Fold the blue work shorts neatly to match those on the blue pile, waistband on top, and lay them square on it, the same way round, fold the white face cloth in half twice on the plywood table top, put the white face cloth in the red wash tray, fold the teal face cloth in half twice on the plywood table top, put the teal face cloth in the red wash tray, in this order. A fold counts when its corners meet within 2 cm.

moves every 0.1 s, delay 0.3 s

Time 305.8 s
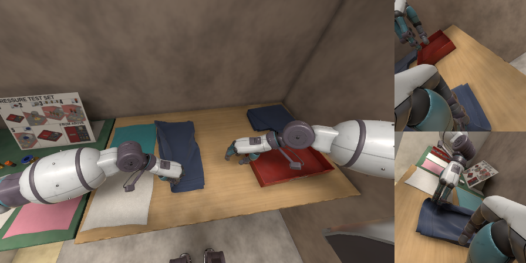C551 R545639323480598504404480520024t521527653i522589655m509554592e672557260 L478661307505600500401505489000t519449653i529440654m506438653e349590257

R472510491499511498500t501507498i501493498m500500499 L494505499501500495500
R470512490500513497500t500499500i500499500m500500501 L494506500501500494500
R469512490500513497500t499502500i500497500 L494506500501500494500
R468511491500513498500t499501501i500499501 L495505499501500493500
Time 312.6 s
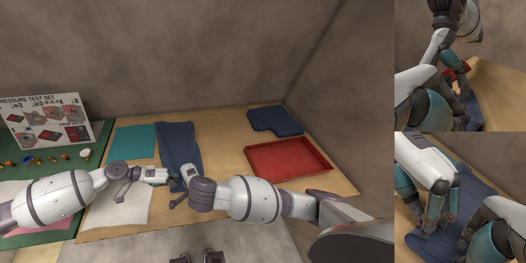C551 R493668310499600504471496596004t521541653i524576654m509554593e615637275 L475670307547588506412547490000t519446652i531438655m506439654e346595237

L500505500t506476490i499518492m501508496
L500500500t505474488i496519491m501509495
Lt506474488
Lt507474488i499520490
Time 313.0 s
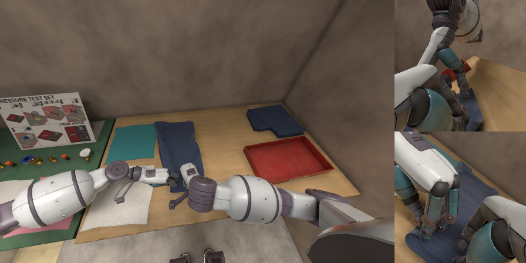C551 R493668310499600504471496596004t521541653i524576654m509554593e615637275 L475671307547588506412547490000t519446652i533439654m506438654e346596237

hold
Li499520491
hold
hold
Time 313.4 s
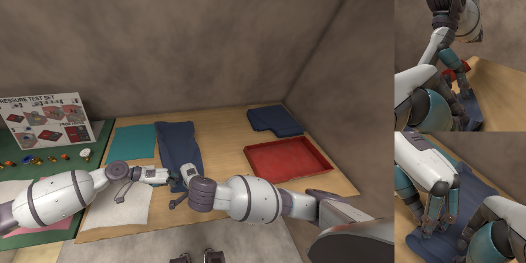C551 R493668310499600504471496596004t521541653i524576654m509554593e615637275 L475671307547588506412547490000t517444652i530440654m506436655e346596237

hold
R500501500
R500502500
R500503500
R500504500
